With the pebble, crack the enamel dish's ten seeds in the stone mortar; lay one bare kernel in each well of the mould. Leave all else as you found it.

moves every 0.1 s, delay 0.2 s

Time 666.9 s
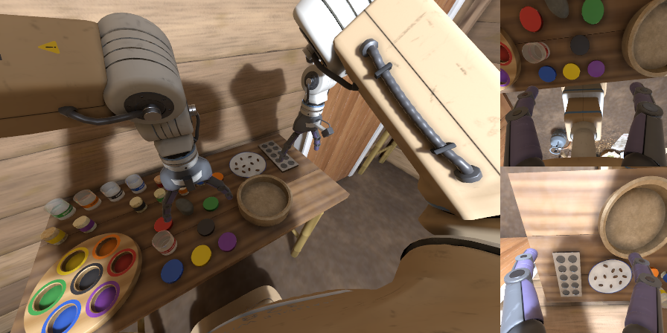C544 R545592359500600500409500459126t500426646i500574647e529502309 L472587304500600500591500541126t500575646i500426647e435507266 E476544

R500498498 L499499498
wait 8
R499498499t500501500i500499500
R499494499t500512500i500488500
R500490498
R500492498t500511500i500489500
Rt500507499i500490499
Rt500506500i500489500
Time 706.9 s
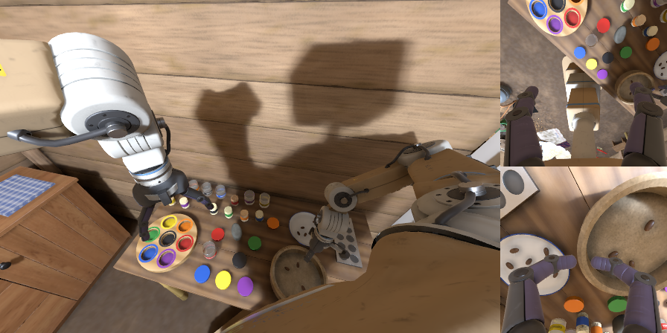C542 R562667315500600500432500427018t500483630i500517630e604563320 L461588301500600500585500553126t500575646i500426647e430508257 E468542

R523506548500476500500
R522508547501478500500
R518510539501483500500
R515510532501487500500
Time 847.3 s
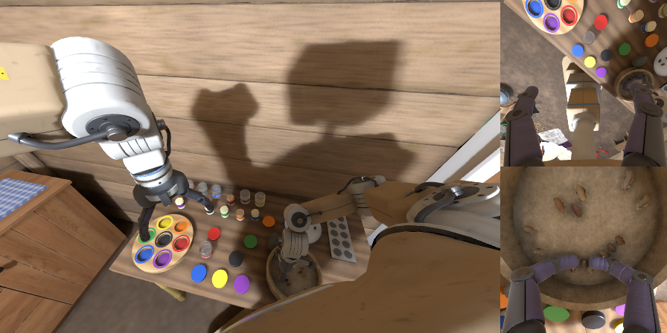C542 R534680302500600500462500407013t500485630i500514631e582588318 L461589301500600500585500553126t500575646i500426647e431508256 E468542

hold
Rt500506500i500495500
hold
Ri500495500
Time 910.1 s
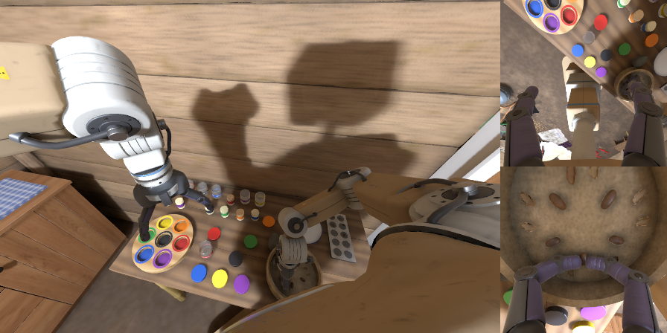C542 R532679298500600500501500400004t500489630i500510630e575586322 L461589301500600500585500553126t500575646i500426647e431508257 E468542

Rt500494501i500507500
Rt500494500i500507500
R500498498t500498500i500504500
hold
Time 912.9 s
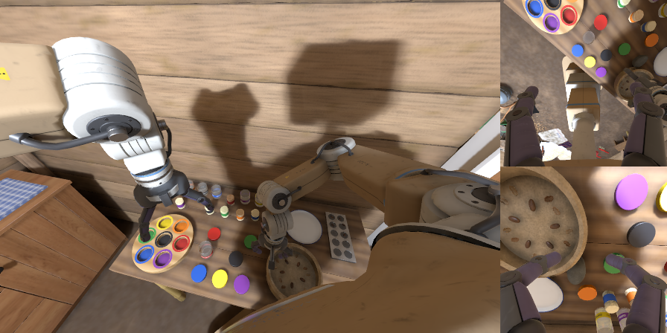C542 R520661308500600500402500520060t500461638i500538639e561570333 L461589301500600500585500553126t500575646i500426647e431508256 E468542

Rt500470507i500529507
Rt500475502i500526502
hold
Rt500494499i500507499
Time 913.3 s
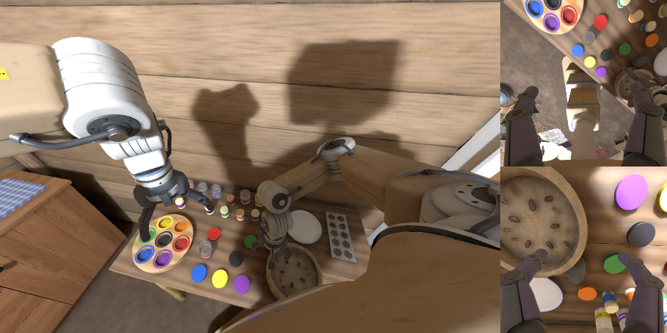C542 R520661308500600500402500520111t500435647i500563647e561570333 L461589301500600500585500553126t500575646i500426647e431508256 E468542

hold
hold
hold
R503499509t500512500i500487500
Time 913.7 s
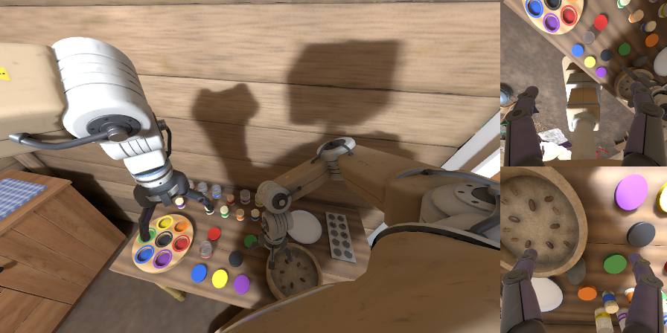C542 R520661308500600500402500520126t500425646i500574646e561570333 L461589301500600500585500553126t500575646i500426647e431508256 E468542

R506499519
R509501528t500511500i500488500
R510504533t500508500i500489500
R510508532t500507500i500488500
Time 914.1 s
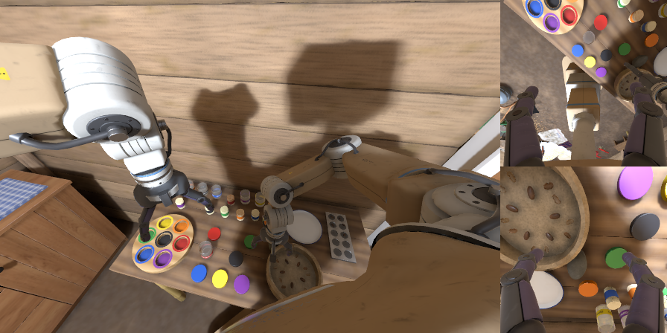C542 R522661314500600500402500520110t500436646i500562647e564568334 L461589301500600500585500553126t500575646i500426647e431508256 E468542

R508510527i500488500
R506510519t500506500i500488500
R504509513t500506500i500488500
R502505506t500508500i500490500
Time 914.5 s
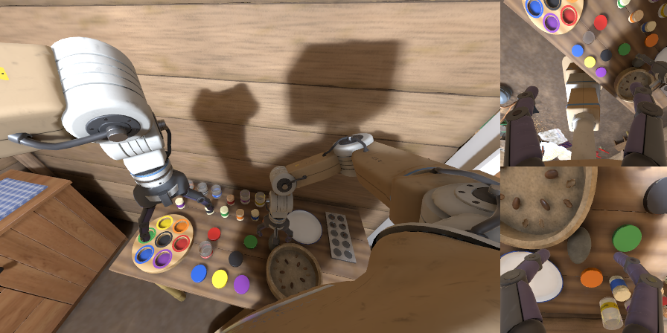C542 R526666328500600500402500520090t500444646i500550647e571567334 L461589300500600500585500553126t500575646i500426647e431508256 E468542

R501501501t500508500i500495500
Rt500508500i500497500
Rt500508500
Rt500497500i500497500
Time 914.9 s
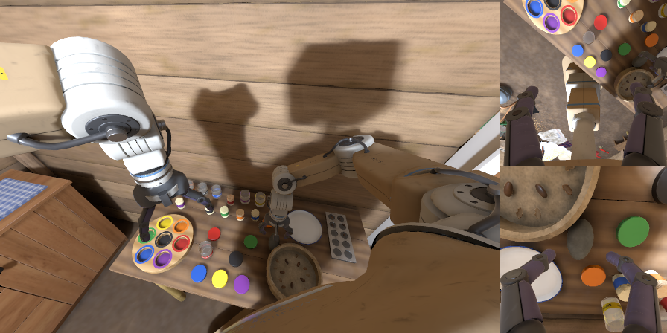C542 R527668330500600500402500520071t500453646i500540647e571568333 L461589300500600500585500553126t500575646i500426647e431508256 E468542

Rt500501499i500492499
R500499497500497500500t500502500i500502500
R501503494500485500500
R502508491500477500500
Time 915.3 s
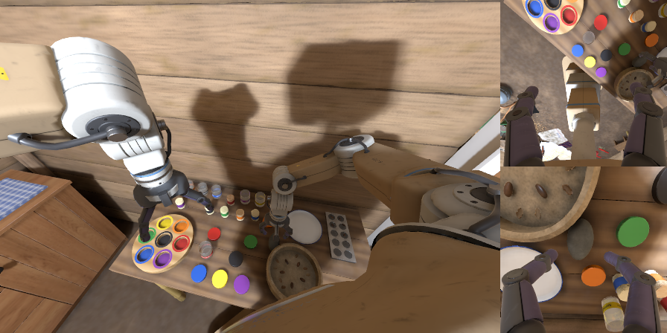C542 R527668330500600500402500520064t500455646i500536646e572568333 L461589300500600500585500553126t500575646i500426647e431508256 E468542

R501515492500483500500t500501500
R501519494i500501500
R501517497501499500500e493508497
R500511498t500505500i500495500
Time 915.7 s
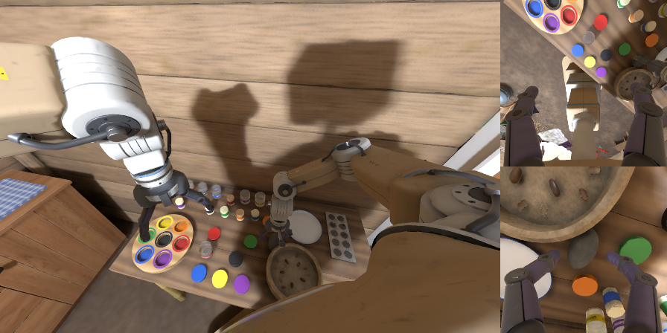C542 R528674328500600500400500496065t500459646i500540647e571570333 L461589300500600500585500553126t500575646i500426647e431508256 E468542

R499504499
R500500499t500505500i500495500
Rt500505500i500495500
Rt500505500i500495500
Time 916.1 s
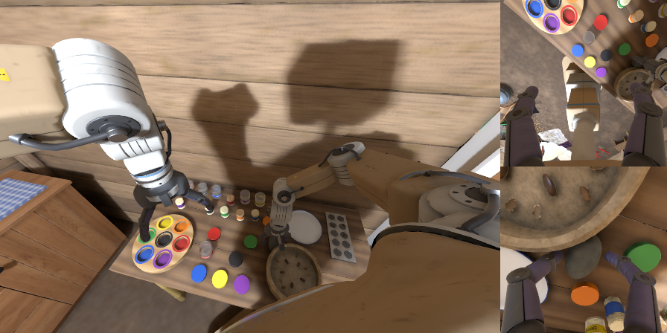C542 R528678328500600500400500495057t500463646i500537647e569572332 L461589300500600500585500553126t500575646i500426647e431508256 E468542

Rt500505500i500495500
Rt500506500i500495500
Rt500501500i500495500
Ri500495500
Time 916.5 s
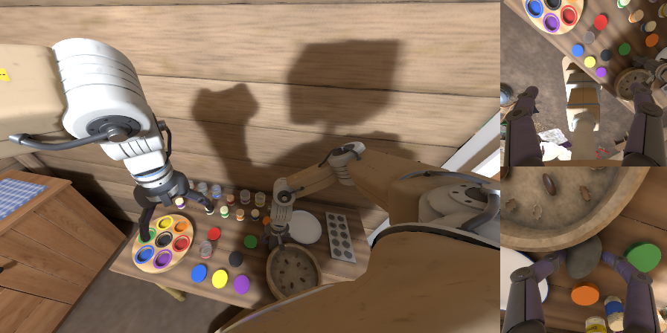C542 R528678328500600500400500495047t500468646i500532647e569572332 L461589300500600500585500553126t500575646i500426647e431508256 E468542

Rt500509498i500487497
Rt500524492i500469488
Rt500536484i500454476
Rt500537483i500452474
Ri500451473
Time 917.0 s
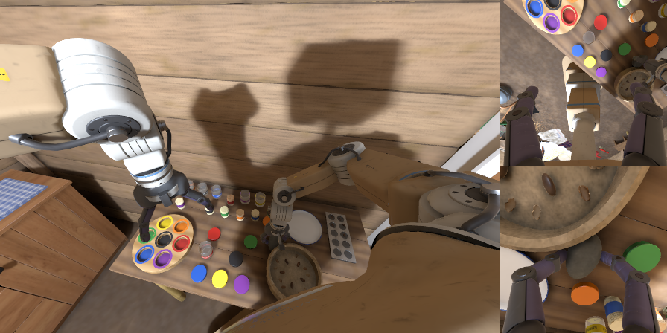C542 R528678328500600500400500495042t500470646i500529647e569572332 L461589300500600500585500553126t500575646i500426647e431508256 E468542

hold
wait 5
R499491500
R499484501
R498474502
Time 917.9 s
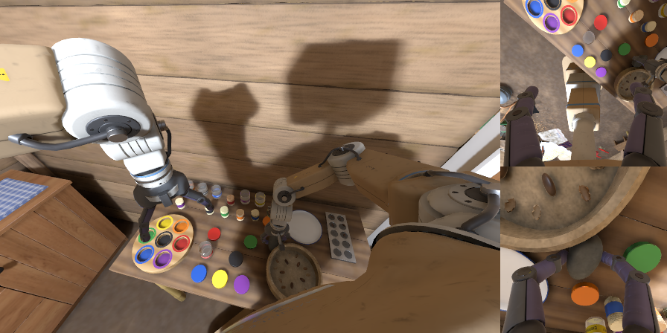C542 R528679328500600500400500495040t500472645i500529646e569572332 L461589300500600500585500553126t500575646i500426647e431508256 E468542

R498464502
R498459502
R499463500
R500477499
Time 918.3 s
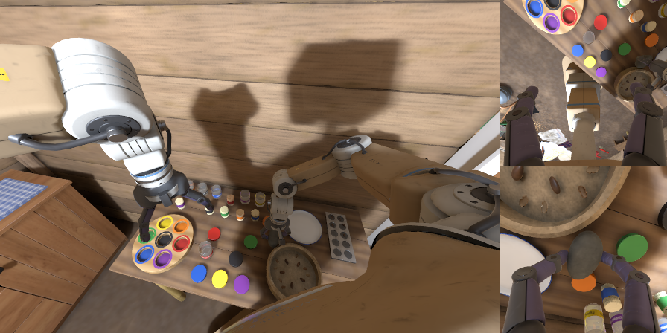C542 R527668329500600501400500495040t500472645i500529646e571567334 L461589300500600500585500553126t500575646i500426647e431508256 E468542

R499491499
hold
hold
R500498498
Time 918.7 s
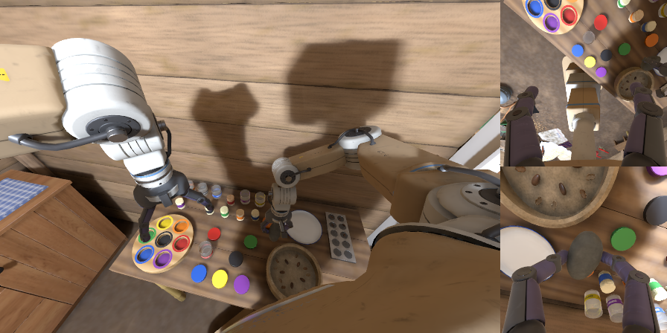C542 R527659329500600501400500495040t500472645i500529646e573562335 L461589300500600500585500553126t500575646i500426647e430508256 E468542

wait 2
R500498499
R501498500 B500502500
R502498500
R502497500 B500503500
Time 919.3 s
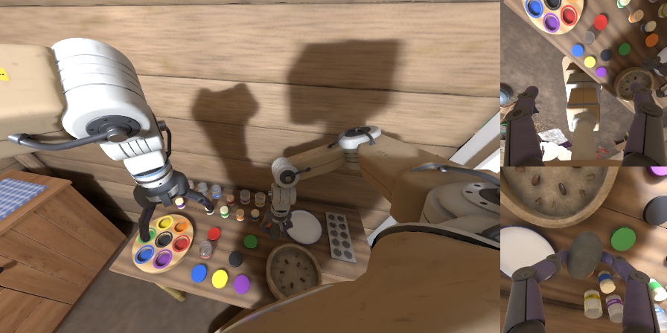C542 R527659329500600500400500495040t500472645i500529646e573562335 L461589300500600500585500553126t500575646i500426647e430508256 E468542

R504498501 B500505500
R505498501 B500506500
R505497501 B500506500
R505497502 B500506500
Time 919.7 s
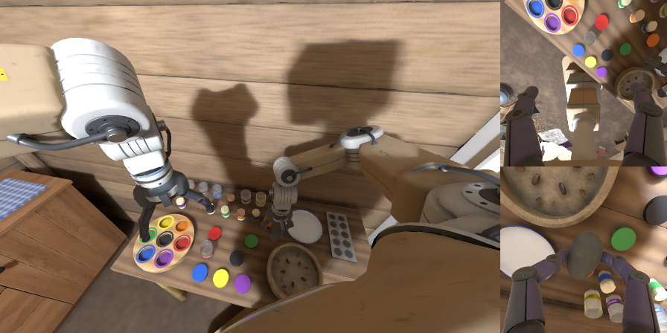C542 R528659330500600500400500495040t500472645i500529646e574562335 L461589300500600500585500553126t500575646i500426647e430508256 E468542

R506498503 B500508500
R507498503 B501509500
R507498503 B501509500
R508498504 B500509500
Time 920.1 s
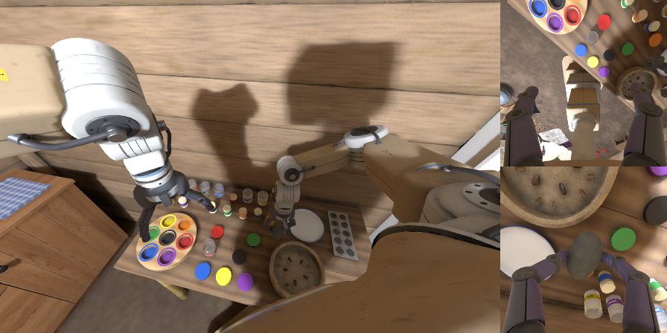C542 R531659332500600500400500495040t500472645i500529646e576561334 L461589300500600500585500553126t500575646i500426647e430508256 E468542

R509498504 B500510500
R510497503 B500511500
R510497504 B500512500
R510497505 B500513500
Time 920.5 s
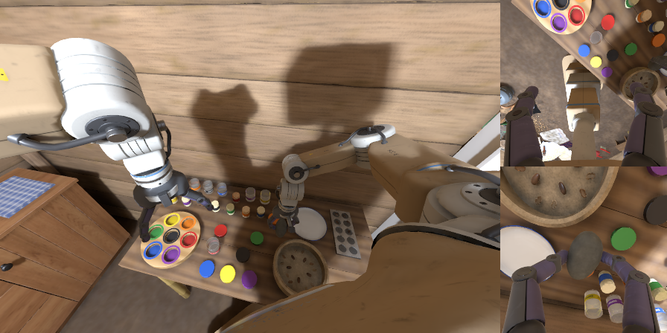C542 R534659334500600500400500495040t500472645i500529646e580560334 L461589300500600500585500553126t500575646i500426647e430508256 E468542

R510498505e505494500 B501513500
R512498506e507495499 B501514500
R512498506e509496498 B500514500
R512497505e509498497 B500514500
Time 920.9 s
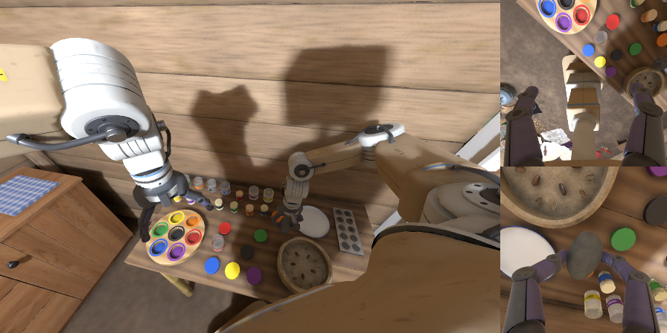C542 R538659336500600500400500496040t500472645i500529646e583559333 L461589300500600500585500553126t500575646i500426647e429508256 E468542

R513497506e508498497 B500515500
R513498506 B500515500
R513498506 B500516500
R514497507 B501516500
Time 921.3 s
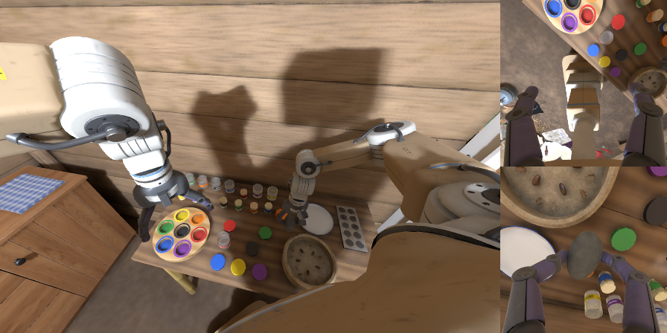C542 R545659340500600500400500495040t500472645i500529646e588557332 L461589300500600500585500553126t500575646i500426647e430508256 E468542

R513497507 B501516500
R514498507 B500517500
R515498507 B500518500
R514497506 B501517501
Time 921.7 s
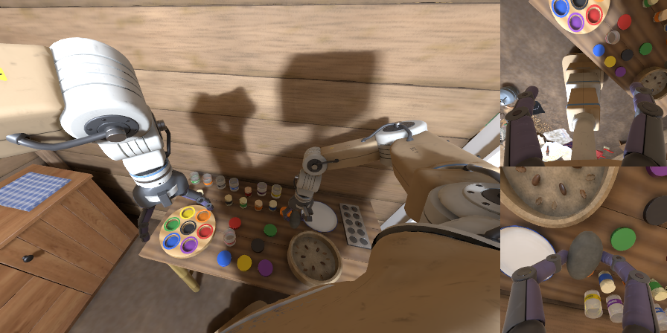C542 R551658343500600500400500495040t500472645i500529646e592556330 L461589300500600500585500553126t500575646i500426647e430508256 E468542

R514497507 B501516501
R515498508 B500517500
R514498507 B500517500
R514497506 B500517500
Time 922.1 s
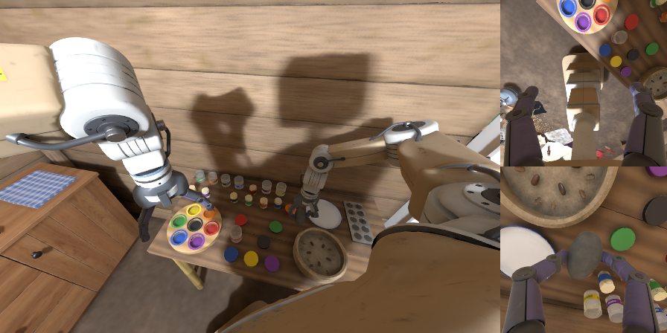C542 R556658347500600500400500495040t500472645i500529646e595555328 L461589300500600500585500553126t500575646i500426647e429508256 E468542

R515497507 B501518500
R514498507 B501517500
R514498507 B500517500
R514498507 B500517500
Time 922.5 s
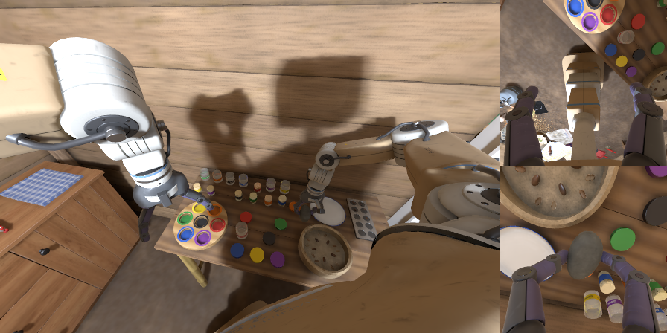C542 R563659351500600500400500495040t500472645i500529646e598554327 L461589300500600500585500553126t500575646i500426647e430508256 E468542

R514497506 B501517500
R514497506 B501516500
R513497507 B500516500
R513498507 B500516500
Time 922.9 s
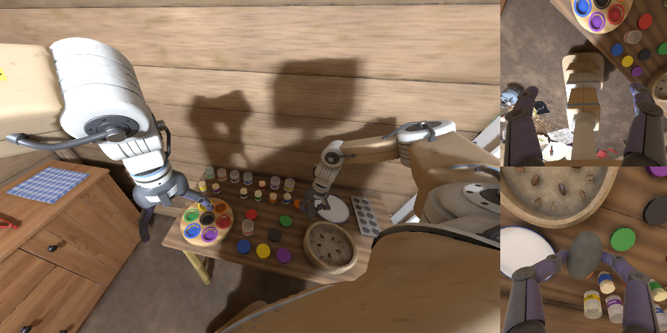C542 R570659354500600500400500495040t500472645i500529646e601553326 L461589300500600500585500553126t500575646i500426647e430508256 E468542

R512497505 B500515500
R513497506 B500515500
R511497505 B500514500
R512498505 B501513500
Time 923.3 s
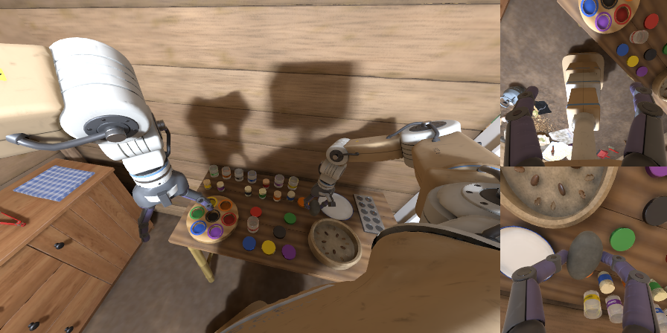C542 R576659358500600500400500495040t500472645i500529646e602553325 L461589300500600500585500553126t500575646i500426647e430508256 E468542

R511498505 B501513500
R510498505 B500512500
R509497504t500534485i500451472 B500512500
R510497504 B500511500
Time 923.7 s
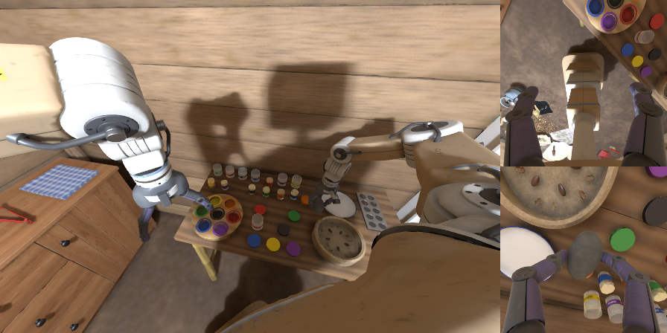C542 R581659361500600500400500495040t500472645i500529646e602553325 L461589300500600500585500553126t500575646i500426647e430508256 E468542

R509497503 B500510500
R508497503 B500510500
R507497503 B501509500
R506498503 B501509500
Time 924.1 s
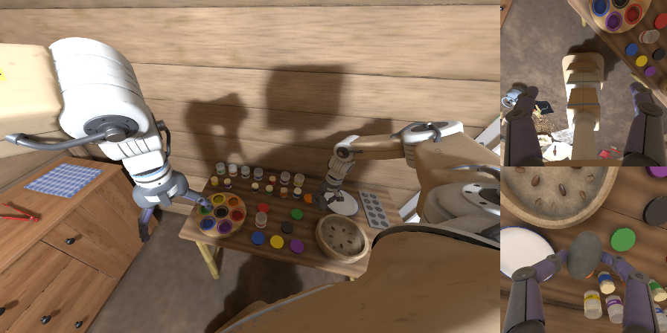C542 R585659363500600500400500495040t500472645i500529646e603553325 L461589300500600500585500553126t500575646i500426647e430508256 E468542

R506498503 B500508500
R505497501 B500507500
R505497501 B500506500
R504498501 B500505500
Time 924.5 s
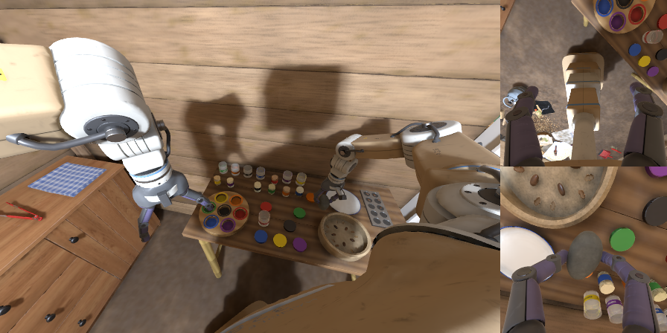C542 R588659365500600500400500495040t500472645i500529646e602553325 L461589300500600500585500553126t500575646i500426647e430508256 E468542

R503497500 B500504500
R502497500 B500503500
R502497500500501500500 B500503500
hold
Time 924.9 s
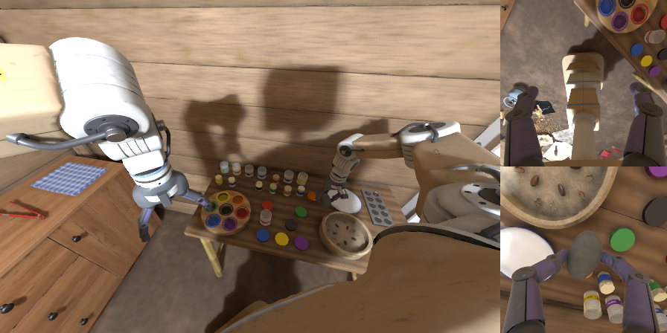C542 R590659366500600500400500495040t500472645i500529646e602553325 L461589300500600500585500553126t500575646i500426647e430508256 E468542

hold
R500498499
R501498499
hold
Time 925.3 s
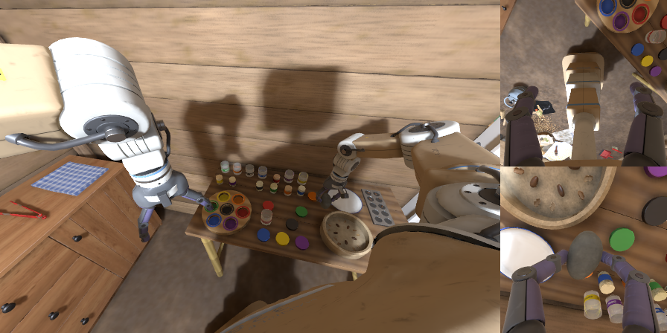C542 R591659367500600500400500496040t500472645i500529646e602553325 L461589300500600500585500553126t500575646i500426647e430508256 E468542

hold
hold
R507494487500497500500
R515491475500493500500
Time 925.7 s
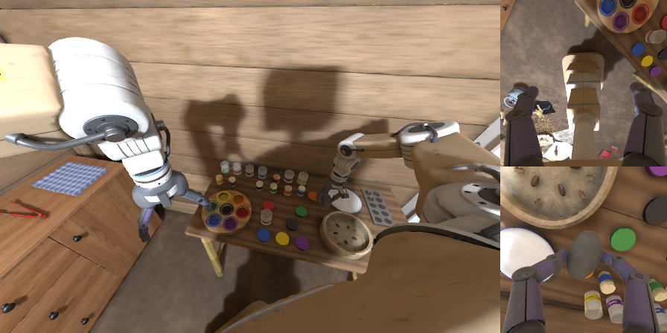C542 R591659367500600500400500496040t500472645i500529646e602554325 L461589300500600500585500553126t500575646i500426647e430508256 E468542

R523485464500487500500
R528480457500481500500
R529477454500478500500
R528476454500477500500
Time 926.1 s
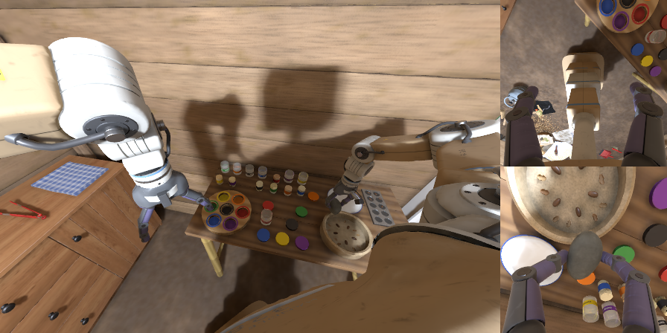C542 R599655356500600500402500481040t500472645i500529646e611549318 L461589300500600500585500553126t500575646i500426647e430508256 E468542

R525478459500480500500
R522483465499485500500
R517489473499490500500
R512494479500494500500e507496483
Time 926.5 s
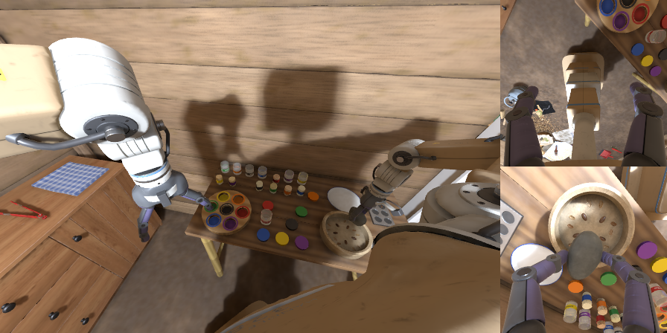C542 R610646338500600501412501452040t500472645i500529646e625540300 L461589301500600500585500553126t500575646i500426647e429508256 E468542

R507496487500497500500
hold
R500498498499500500500
hold
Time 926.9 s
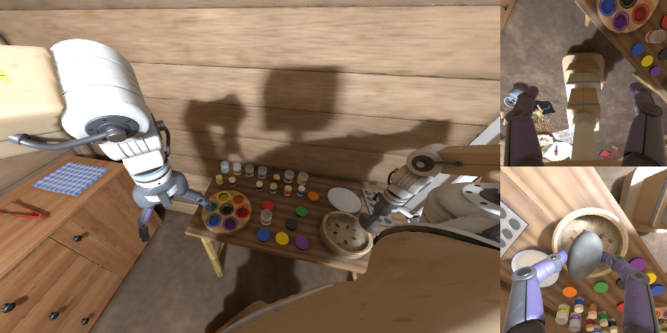C542 R615644331500600501417500445040t500472645i500529646e629537292 L461589301500600500585500553126t500575646i500426647e429508257 E468542

hold
hold
R500497498e500502500 L500501497e504503501
Re501505498 L500505498e504507501
Re501508496 L499509498e504511501
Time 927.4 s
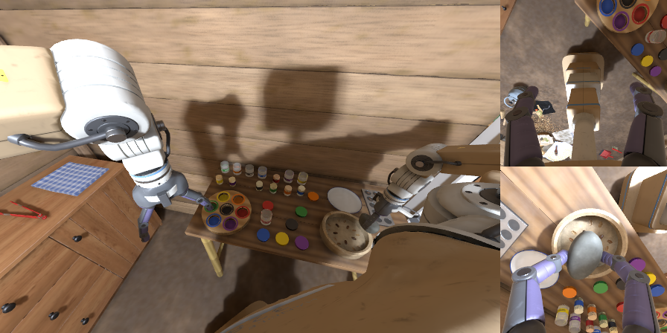C542 R615644331500600500417500445040t500472645i500529646e628537292 L461589301500600500585500553126t500575646i500426647e429508256 E468542

R499497499e501510495 L499512498e504514501
Re502513494 L499515498e503517501
Re502514494 L500516498e503519501
Re501515494 L500517497e503519501
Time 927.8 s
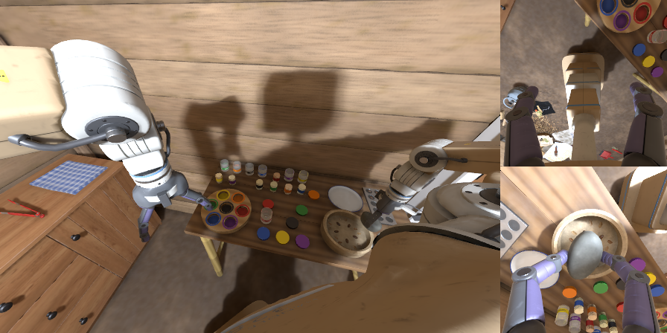C542 R615640331500600500417500445040t500472645i500529646e629536290 L461589301500600500585500553126t500575646i500426647e429508256 E468542

Re501515495 L500517498e504519500
Re501513496 L499515498e504517501
Re500511497 L499512498e503514501
R499498499e500509499 L499509498e503511501
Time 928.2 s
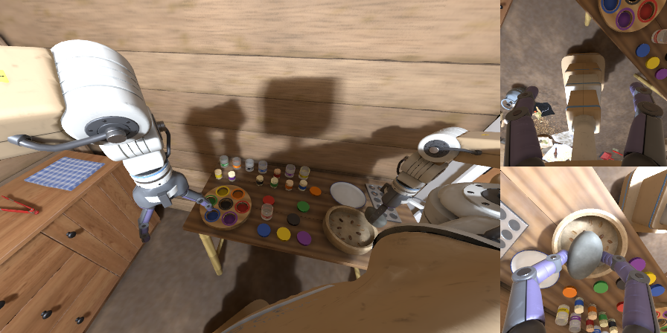C542 R615631331500600500417500445040t500472645i500529646e630534286 L461589301500600500585500553126t500575646i500426647e430508256 E468542

R499499499e500507501 L500506498e503508501
L500502498
hold
hold
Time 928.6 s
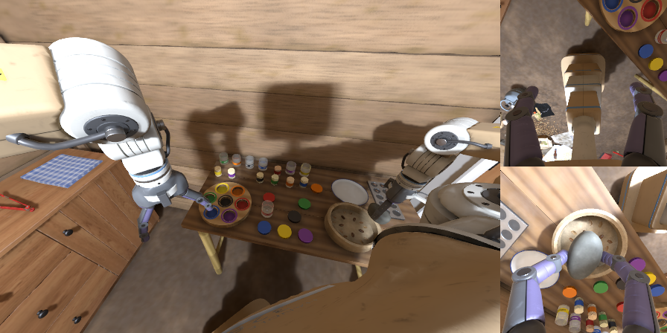C542 R615627330500600500417500445040t500472645i500529646e630533285 L461589300500600500585500553126t500575646i500426647e430508256 E468542

hold
Re499495502
Re497488505
Re496485507
Re495484508
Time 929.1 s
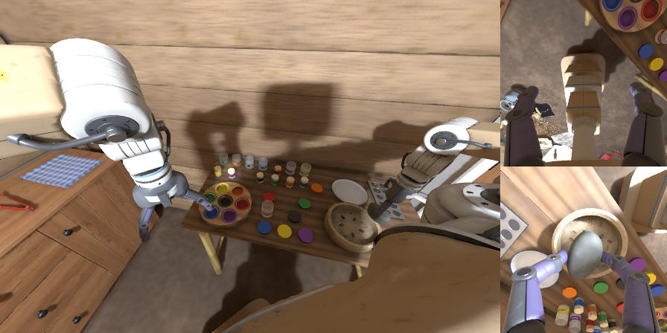C542 R615627331500600500417500445040t500472645i500529646e630532285 L461589300500600500585500553126t500575646i500426647e430508256 E468542

Re494485509
Re493483509
Re493483508
Rt500534486i500450471e492484510
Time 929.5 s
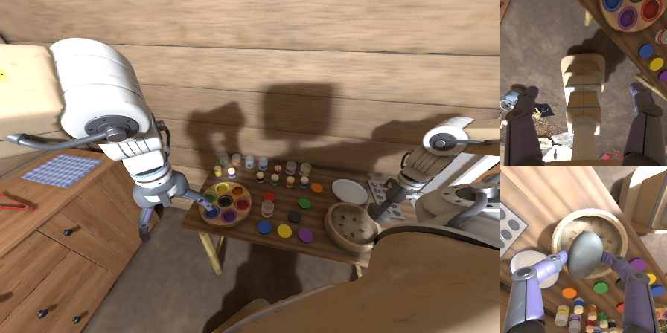C542 R615627331500600500417500445040t500472645i500529646e628525288 L461589300500600500585500553126t500575646i500426647e430508256 E468542

Re491485511
Re490485511
Re490486511
hold
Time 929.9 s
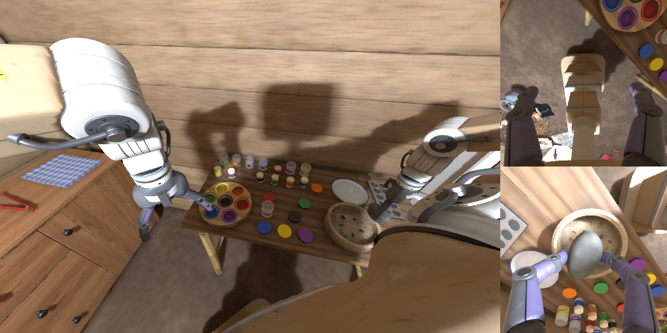C542 R615627331500600500417500445040t500472645i500529646e625518292 L461589300500600500585500553126t500575646i500426647e430508256 E468542

hold
hold
hold
R498498497
